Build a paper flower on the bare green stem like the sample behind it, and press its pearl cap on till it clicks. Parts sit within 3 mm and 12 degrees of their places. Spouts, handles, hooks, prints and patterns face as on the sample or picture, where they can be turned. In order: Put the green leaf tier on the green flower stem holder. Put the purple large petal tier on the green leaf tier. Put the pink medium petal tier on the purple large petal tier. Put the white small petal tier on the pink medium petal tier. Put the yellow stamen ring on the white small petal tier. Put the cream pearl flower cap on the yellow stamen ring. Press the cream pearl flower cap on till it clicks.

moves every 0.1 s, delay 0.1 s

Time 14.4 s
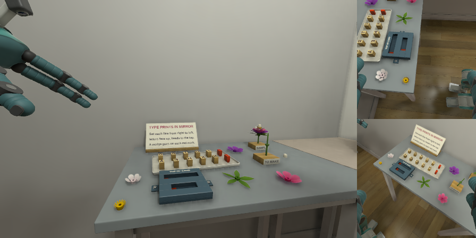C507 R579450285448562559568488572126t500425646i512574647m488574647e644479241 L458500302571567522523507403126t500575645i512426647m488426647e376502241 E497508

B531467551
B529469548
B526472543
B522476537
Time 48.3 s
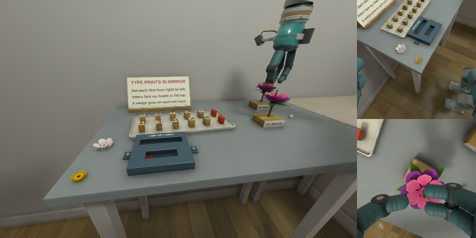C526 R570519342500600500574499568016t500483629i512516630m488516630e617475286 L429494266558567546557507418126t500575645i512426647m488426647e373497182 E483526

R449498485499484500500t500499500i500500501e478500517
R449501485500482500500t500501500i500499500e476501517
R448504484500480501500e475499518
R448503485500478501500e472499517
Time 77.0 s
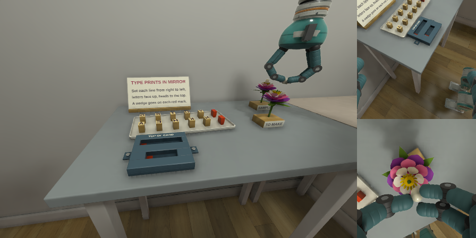C526 R579519339501600500591499459005t500488629i512512631m488507630e624463279 L429494266558567546557507418126t500575645i512426647m488426647e373498182 E483526

hold
hold
hold
R503500506
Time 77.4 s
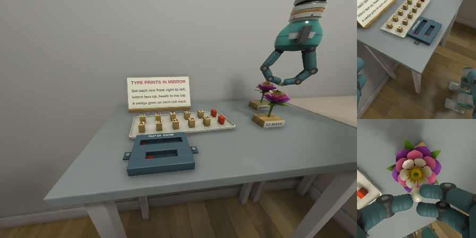C526 R577520338500600500591500459005t500488629i512512631m488507630e624463279 L429494266558567546557507418126t500575645i512426647m488426647e373498182 E483526

R505501510
R505504509
R503506506
R501507503
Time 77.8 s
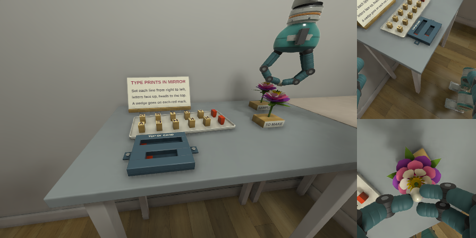C526 R579521342500600500591500459005t500488629i512512631m488507630e623464281 L429494266558567546557507418126t500575645i512426647m488426647e373498182 E483526

R500506501
R500505500
R500504500
R500505500
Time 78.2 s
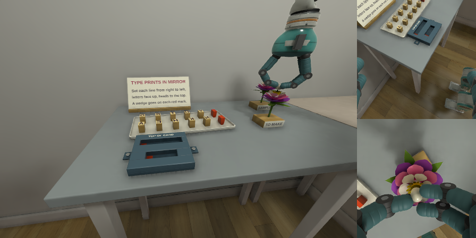C526 R579523342500600500591500459005t500488629i512512631m488507630e622465281 L429494266558567546557507418126t500575645i512426647m488426647e373498182 E483526

R500505500
hold
hold
Rt500501500
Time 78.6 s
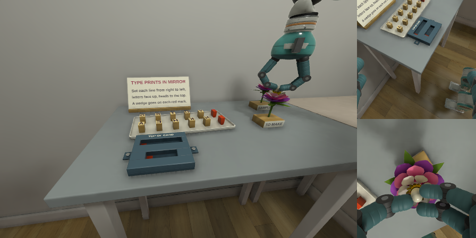C526 R579525342500600500591500459005t500488629i512511631m488507630e622466281 L429494266558567546557507418126t500575645i512426647m488426647e373498182 E483526

Ri500499500
Rt500499500i500501500m500501500
Rt500498500i500502500m500503500
Rt500496500i500504500m500504500
Rt500495500i500505500m500505500
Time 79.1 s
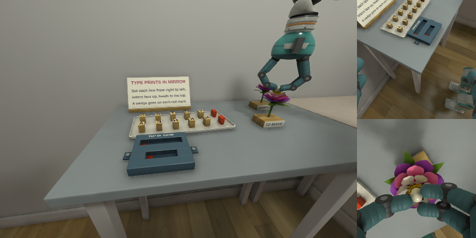C526 R579525342500600500591500459008t500486629i512513631m488509630e622465281 L429494266558567546557507418126t500575645i512426647m488426647e373498182 E483526

Ri500504500m500505500
Rt500499500i500502500m500505501
Ri500500499
hold
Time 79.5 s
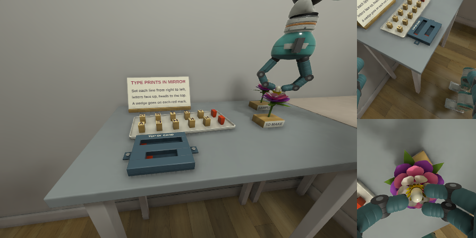C526 R579525342500600500591500459016t500483629i512516631m488515630e622465281 L429494266558567546557507418126t500575645i512426647m488426647e373498182 E483526

Rm500502500
R500498500
R500495500
R501492500
R503492500t500504500i500496500m500496500
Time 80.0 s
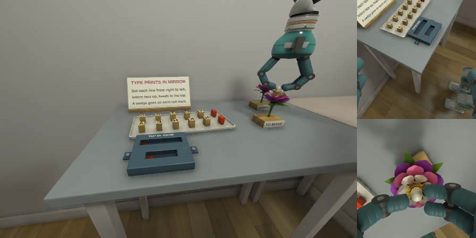C526 R579523342500600500591500459016t500483629i512516631m488516630e623465281 L429494266558567546557507418126t500575645i512426647m488426647e373498182 E483526

R504493500t500505500i500495500m500495500
R504495500
R504497500t500504500i500495500m500495500
R503499500t500503500i500495500m500495500
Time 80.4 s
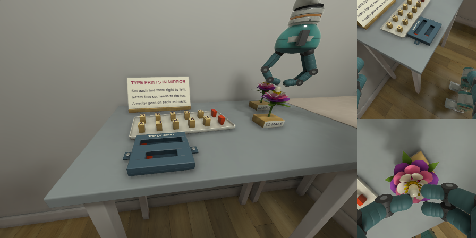C526 R581521342500600500591500459007t500488629i512512631m488512630e623464280 L429494266558567546557507418126t500575645i512426647m488426647e373498182 E483526

Rt500503500i500495500m500495500
Rt500503500i500495500m500495500
Rt500504500i500496500m500496500
Rt500504500
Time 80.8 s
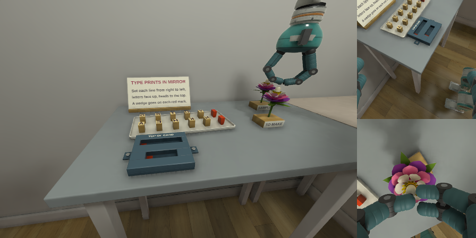C526 R581520342500600500591500459000t500491629i512506631m488506631e623464280 L429494266558567546557507418126t500575645i512426647m488426647e373498182 E483526

Rt500502499i500498499m500498499
R500502500t500506496i500494497m500494497
R500504500t500511492i500490494m500490494
R500505500t500512491i500489493m500489493
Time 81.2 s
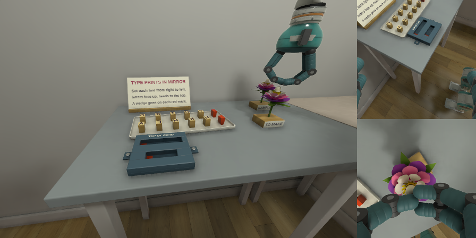C526 R581521342500600500591500459000t500495628i512503630m488503630e623464280 L429494266558567546557507418126t500575645i512426647m488426647e373498182 E483526

R500506500t500507495i500494496m500494496
R499508501t500502499i500498499m500498499
R499509501t500498501i500501501m500501501
R499511500t500499501
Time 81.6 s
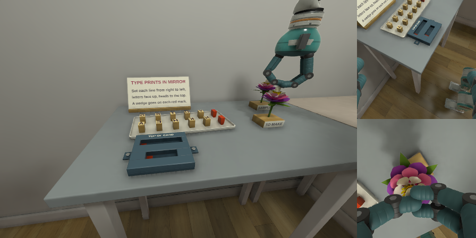C526 R581523342500600500591500459000t500497626i512502629m488502629e623465280 L429494266558567546557507418126t500575645i512426647m488426647e373497182 E483526

R499514500t500504498i500496497m500496497
R499516500t500509495i500492495m500492495
R499518500
R500518500t500507497i500493497m500493497
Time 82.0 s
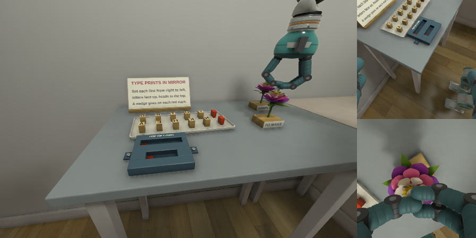C526 R581524343500600502591501459000t500498623i512502627m488502627e623465281 L429494266558567546557507418126t500575645i512426647m488426647e373498182 E483526

Rt500506498
R501515500i500494498m500494498
R501512499t500505498
R501507499i500495498m500495498
R502501499
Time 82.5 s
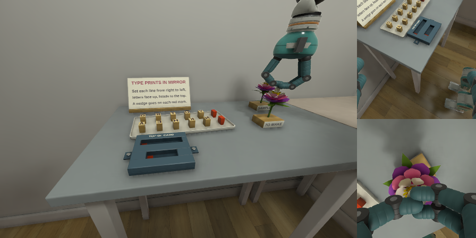C526 R581524343500600501591501459000t500498623i512501626m488501626e623465281 L429494267558567546558506418126t500575645i512426647m488426647e373498183 E483526

R502496499t500504498
R502492499
R501491500t500502498i500498499m500498499
R500494500t500498501i500501501m500501501
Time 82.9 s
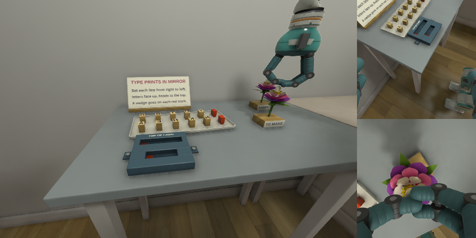C526 R581521342500600500591500459000t500497624i512502627m488502627e623464280 L429493266558567546557507418126t500575645i512426647m488426647e373497182 E483526

Rt500495503i500504503m500504503
R500499500t500494503i500505503m500505503
R500500500
hold
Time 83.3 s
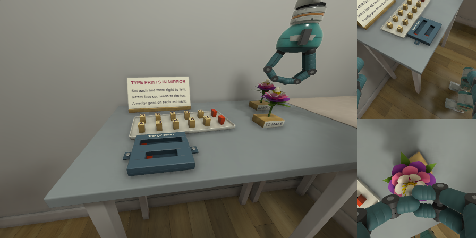C526 R581520342500600500591500459000t500492627i512505630m488505630e623464280 L429494266558567546557507418126t500575645i512426647m488426647e373497182 E483526

Rt500504498i500497498m500497498
Rt500511494i500491495m500491495
Rt500513492i500489493m500489493
R500501500t500510494i500491495m500491495
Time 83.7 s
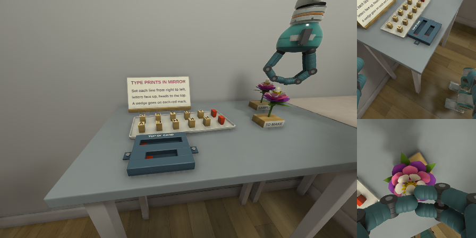C526 R581520342500600500591500459000t500496626i512503628m488503628e623464280 L429494266558567546557507418126t500575645i512426647m488426647e373497182 E483526

Rt500505497i500495498m500495498
Rt500501500i500499500m500499500
R500501500t500497502i500502502m500502502
Rt500495503i500504502m500503502
Rt500495502i500504502m500504502
R499500500t500492502i500508501m500508501
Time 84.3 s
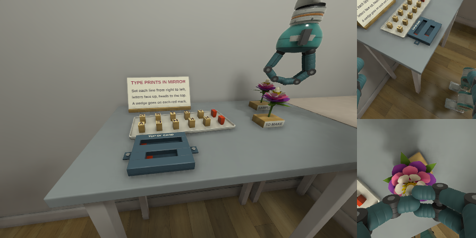C526 R581521342500600500591500459000t500494627i512504630m488504630e623464280 L429494266558567546557507418126t500575645i512426647m488426647e373498182 E483526

R497500499t500489502i500512501m500512501
R495500499t500490501i500512500m500512500
R495501499
R496502499i500504500m500504500
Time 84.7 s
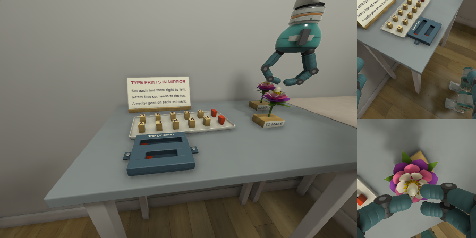C526 R580521342500600500591500459016t500483629i512516631m488515631e623464281 L429494266558567546557507418126t500575645i512426647m488426647e373498182 E483526

R497503499i500501500
R499506500
R500507500t500501500
R500507500i500499500m500499500
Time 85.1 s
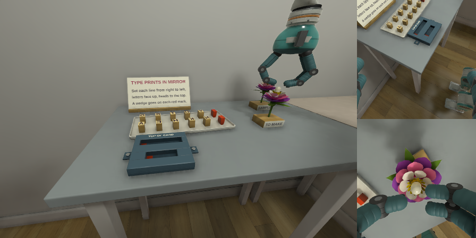C526 R579522342500600500591500459020t500481629i512518630m488518630e623465281 L429494266558567546557507418126t500575645i512426647m488426647e373498182 E483526

R500506500
R500505500
hold
R500501500
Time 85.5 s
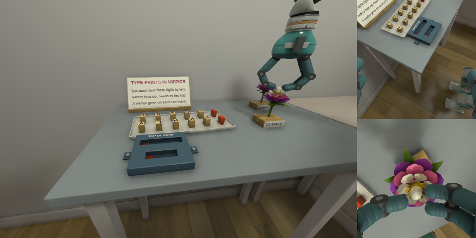C526 R579525342500600500591500459018t500482629i512517630m488517630e623466281 L429494266558567546557507418126t500575645i512426647m488426647e373498182 E483526

Rt500503500i500496500m500496500
Rt500504500i500495500m500495500
hold
Rt500504500i500495500m500495500
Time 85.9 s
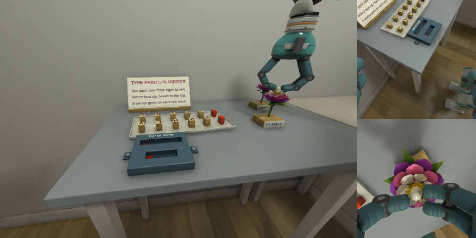C526 R579525342500600500591500459011t500485629i512513630m488513630e623466281 L429494266558567546557507418126t500575645i512426647m488426647e373498182 E483526

Ri500495500m500495500
Rt500503500i500495500m500495500
Rt500498500i500500499m500495500
Rt500499500i500499499m500498500
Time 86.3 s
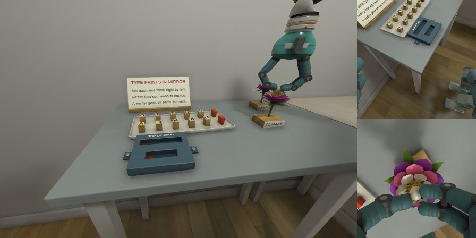C526 R579525342500600500591500459006t500487630i512511631m488508631e623466281 L429494266558567546557507418126t500575645i512426647m488426647e373498182 E483526

Rt500502498i500497498m500500499
Rt500502499
Rt500503499
R499499500
R499497500
hold
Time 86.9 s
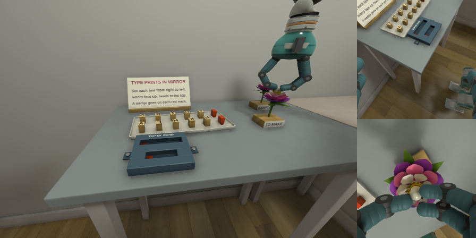C526 R579524342500600500591500459006t500487629i512512631m488507630e623466281 L429494266558567546557507418126t500575645i512426647m488426647e373498182 E483526

Rt500501499i500496498
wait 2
Rt500501500i500498499
Rt500501500i500501500
Rt500499500i500502500m500502500
Rt500497500i500503500m500503500
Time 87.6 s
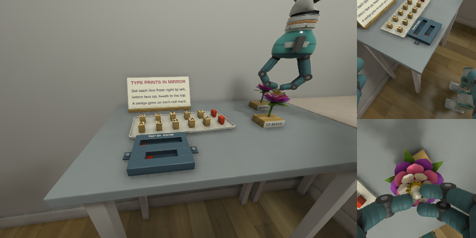C526 R579524342500600500591500459006t500487629i512512632m488508630e623465281 L429494266558567546557507418126t500575645i512426647m488426647e373498182 E483526

Rt500495500i500504500m500505500
Ri500504500m500507501
Ri500503499m500506501
hold
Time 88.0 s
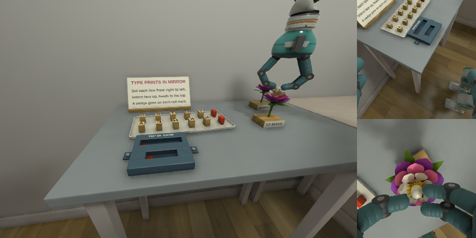C526 R579524342500600500591500459015t500483629i512516631m488514630e623465281 L429494266558567546557507418126t500575645i512426647m488426647e373498182 E483526

hold
Rm500501500
R501496500t500493501i500507500m500508500
R501489500t500486501i500513500m500515500
R500478499504500500500t500493500i500507500m500508500
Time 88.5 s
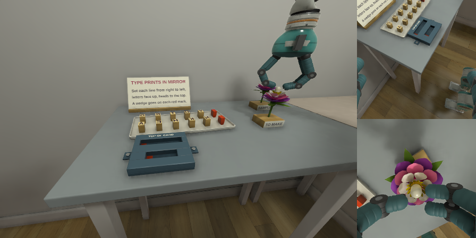C526 R579522342500600500591500459027t500477630i512522631m488521631e623465281 L429494266558567546557507418126t500575645i512426647m488426647e373498182 E483526

R499469497510500499500t500491501i500509500m500509500
R500464494517500498500
R499467490523500498500
R499470486527500497500t500498500
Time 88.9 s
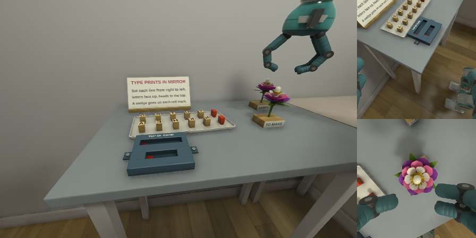C526 R579508340503597524591507460044t500469631i512530631m488529631e629455271 L429494266558567546557507418126t500575645i512426647m488426647e373498182 E483526

R498475483527500497500t500500499
R498478480526500498500
R497481476525500498500t500500499
R497486475520499498500
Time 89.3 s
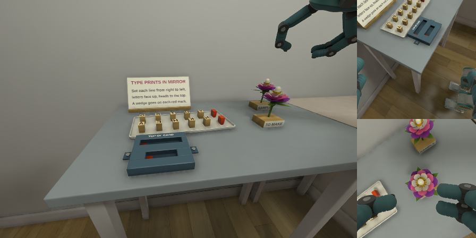C526 R578497332507579560592519465045t500469630i512531631m488530631e634440253 L429494266558567546557507418126t500575645i512426647m488426647e373498182 E483526

R497492479513499499500
R498496487507500500500
R499499494
hold
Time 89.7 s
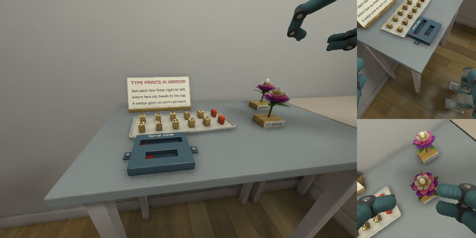C526 R577494326507570571592522468045t500468630i512531631m488530631e634434246 L429494266558567546557507418126t500575645i512426647m488426647e373498182 E483526

hold
hold
hold
hold
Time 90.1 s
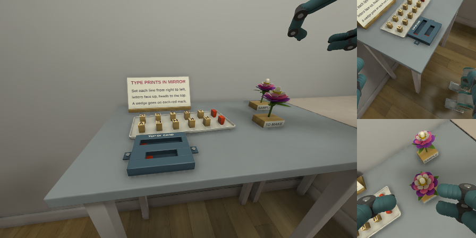C526 R577494326507571570592522468045t500468630i512531631m488530631e634434246 L429494266558567546557507418126t500575645i512426647m488426647e373498182 E483526

hold
hold
hold
hold
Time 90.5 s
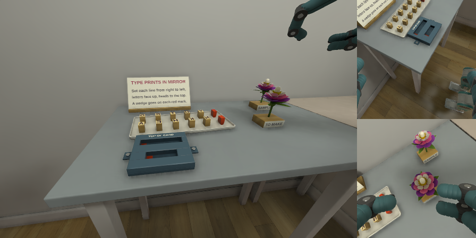C526 R577494326507571570592522468045t500468630i512531631m488530631e634434246 L429494266558567546557507418126t500575645i512426647m488426647e373498182 E483526

done
